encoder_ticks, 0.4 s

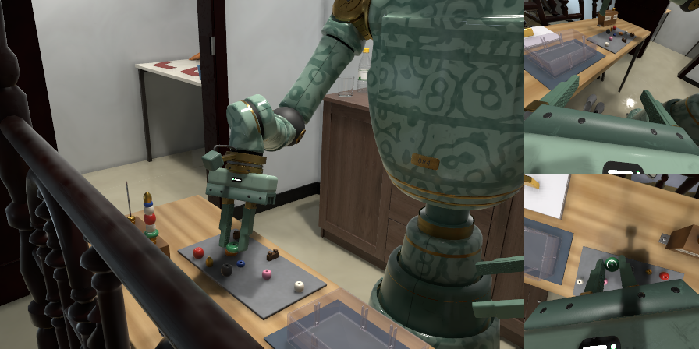R joints 39 13 -31 91 60 -111 -133, 558 -130 101, 35 14 -93, 37 -93 0, 25. L joints -11 46 -10 106 128 -58 106, 355 213 75, 32 -87 -37, -94 -34 -2, 110. Torso joints 354. Base. Camera 1014 400 497, -66 -66 -36, -71 71 -1
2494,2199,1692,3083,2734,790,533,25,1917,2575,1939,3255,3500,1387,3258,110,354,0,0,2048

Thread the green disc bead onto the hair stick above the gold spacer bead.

2494,2299,1788,3145,2851,700,562,0,1917,2575,1939,3256,3499,1388,3258,110,354,0,0,2048
